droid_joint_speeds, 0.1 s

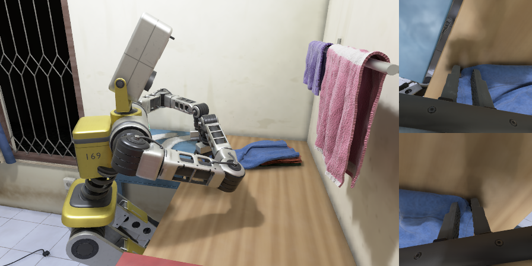R joints 70 4 -74 100 -113 103 167, 364 70 16, 8 7 -99, -97 -22 -9, 19. L joints 84 61 -87 125 -95 85 142, 368 211 16, 7 -7 -100, 98 -21 8, 19. Torso joints 248. Base. Camera 69 -918 563, 22 91 -36, 97 -24 1

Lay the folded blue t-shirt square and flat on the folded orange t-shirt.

[0.02, -0.02, 0.01, -0.08, 0.01, -0.02, -0.06, 0.86, 0.01, -0.05, 0.01, -0.08, 0.01, 0.01, -0.03, 0.86, 0.000, 0.000, 0.000, 0.00]
